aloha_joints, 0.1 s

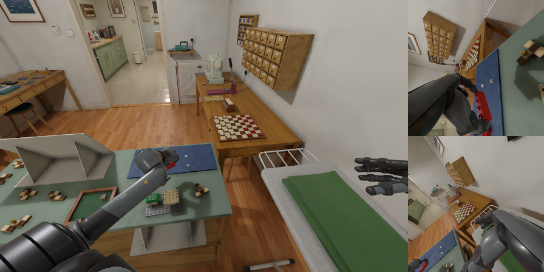R joints 11 70 3 114 -80 56 -122, 506 -163 397, -2 88 -47, 96 -11 -25, 96, tips 17 -13 122, 29 106 124, 6 107 125, -18 107 121. L joints -16 41 0 119 11 -55 1, 499 452 118, 17 46 -87, -97 22 -8, 38, tips 16 -10 124, 27 -82 125, 6 -45 63, -13 -42 57. Torso joints 694. Camera 126 43 683, 69 39 -60, 49 -87 0
[-0.277, 0.718, -0.006, 2.069, 0.185, -0.965, 0.010, 0.39, 0.016, -0.010, 0.124, 0.027, -0.082, 0.125, 0.006, -0.045, 0.063, -0.013, -0.042, 0.057, 0.188, 1.221, 0.052, 1.989, -1.395, 0.982, -2.122, 1.00, 0.017, -0.013, 0.122, 0.029, 0.106, 0.124, 0.006, 0.107, 0.125, -0.018, 0.107, 0.121, 0.694]

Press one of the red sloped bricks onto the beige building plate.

[-0.272, 0.618, -0.045, 2.116, -0.021, -1.113, 0.152, 0.23, 0.022, -0.042, 0.118, 0.024, -0.051, 0.118, 0.006, -0.045, 0.063, -0.013, -0.041, 0.057, 0.188, 1.221, 0.052, 1.989, -1.395, 0.981, -2.122, 1.00, 0.017, -0.013, 0.122, 0.029, 0.106, 0.124, 0.006, 0.107, 0.125, -0.018, 0.107, 0.121, 0.694]
